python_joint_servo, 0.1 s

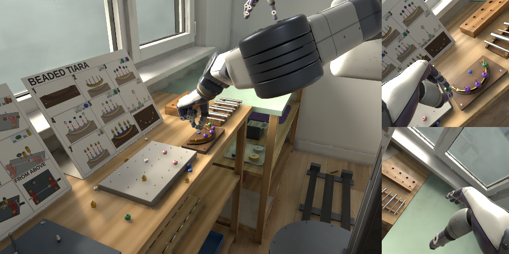R joints 118 77 -92 134 -99 84 -123, 431 -281 355, 0 0 -100, 100 0 0, 96, tips 15 -12 123, 21 106 124, 4 106 125, -13 107 122, -28 104 102. L joints 70 71 -96 125 39 -47 63, 465 240 89, -2 -10 -99, -98 20 0, 2, tips 15 -34 124, 16 -58 126, 6 -43 69, -10 -41 61, -21 -40 55. Torso joints 705. Base. Camera 113 969 475, 41 -80 -44, -89 -45 -1
right.servo_j([2.052, 1.352, -1.601, 2.342, -1.730, 1.459, -2.143])
right.gripper.move(0.096)
right.move_thumb(0.015, -0.012, 0.123)
right.move_index(0.021, 0.106, 0.124)
right.move_middle(0.004, 0.106, 0.125)
right.move_ring(-0.013, 0.107, 0.122)
right.move_little(-0.028, 0.104, 0.102)
left.servo_j([1.223, 1.246, -1.683, 2.182, 0.683, -0.812, 1.103])
left.gripper.move(0.002)
left.move_thumb(0.015, -0.034, 0.124)
left.move_index(0.016, -0.058, 0.126)
left.move_middle(0.006, -0.043, 0.069)
left.move_ring(-0.010, -0.041, 0.061)
left.move_little(-0.021, -0.040, 0.055)
torso.move(0.705)
base.move(0.000, 0.000, 0.000)

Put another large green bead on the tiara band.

left.servo_j([1.249, 1.248, -1.701, 2.145, 0.792, -0.723, 0.917])
left.gripper.move(0.000)
left.move_thumb(0.016, -0.038, 0.123)
left.move_index(0.017, -0.054, 0.125)
left.move_little(-0.021, -0.040, 0.056)
